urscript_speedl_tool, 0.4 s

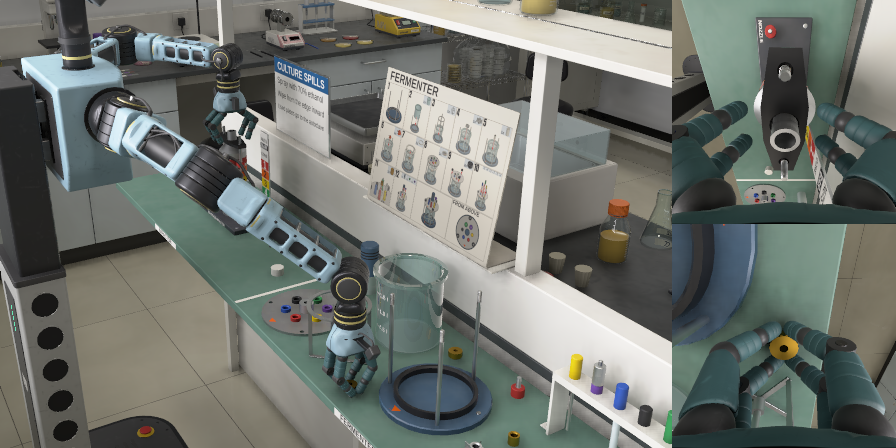R 24 908 1304, 0 100 0, -86 0 -51, 1, tips 18 -10 131, 19 8 131, -19 8 132, -19 -7 131. L -284 696 2141, 0 100 0, 86 0 50, 60, tips 19 36 119, 19 -40 121, -19 -40 121, -19 40 121. Base. Camera 925, 0 41 91, 100 0 0

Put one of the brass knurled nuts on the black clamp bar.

speedl(in_tool([0.000, 0.000, -0.048, 0.00, -0.01, 0.00]), a=5) # right
rq_move(255) # right
set_thumb([0.000, 0.020, -0.008]) # right
set_index([0.000, -0.033, -0.014]) # right
set_middle([0.000, -0.032, -0.014]) # right
set_ring([0.000, 0.032, -0.013]) # right
speedl(in_tool([0.110, -0.124, -0.107, 0.00, 0.00, 0.00]), a=5) # left
rq_move(118) # left
set_thumb([0.000, 0.000, 0.000]) # left
set_index([0.000, 0.004, -0.002]) # left
set_middle([0.000, 0.004, -0.002]) # left
set_ring([0.000, -0.003, -0.001]) # left
set_base([0.000, 0.000, 0.000])
